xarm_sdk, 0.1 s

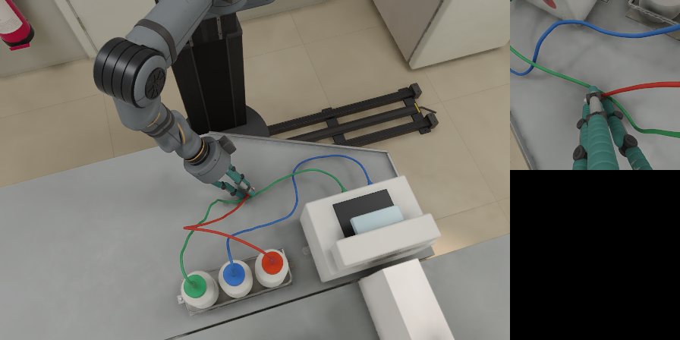R 494 -22 38, 30 45 -84, 93 -33 16, 24. Base. Camera 840 -95 1023, -37 11 -92, 30 95 -1
arm.set_servo_cartesian([494.2, -22.5, 37.5, 169.4, -31.2, 76.3])
arm.set_gripper_position(160)
base.move(0.0, 0.0, 0.0)

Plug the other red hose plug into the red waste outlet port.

arm.set_servo_cartesian([494.3, -21.4, 37.4, 169.3, -31.2, 76.3])
base.move(0.0, 0.1, 0.0)
